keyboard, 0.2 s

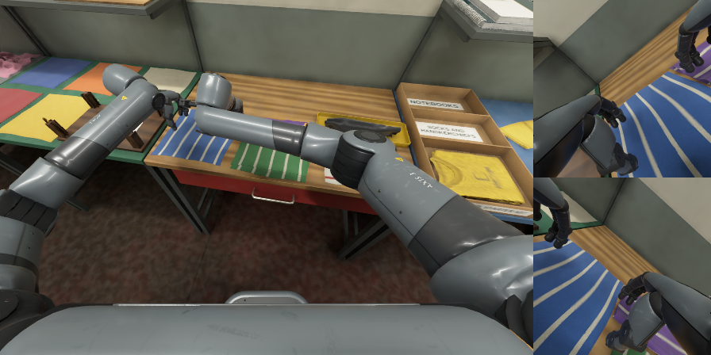R -122 464 539, 0 100 1, 16 -1 99, 59, tips 17 9 124, 27 85 125, 6 85 125, -13 41 66. L -308 463 574, 0 100 2, -17 2 -99, 59, tips 16 -9 124, 27 -84 125, 6 -85 125, -13 -40 67. Base. Head 0 55. Camera 1305, 0 82 57, 100 0 0

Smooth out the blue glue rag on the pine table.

R> a7 f8 w2 L> a5 f8 w3
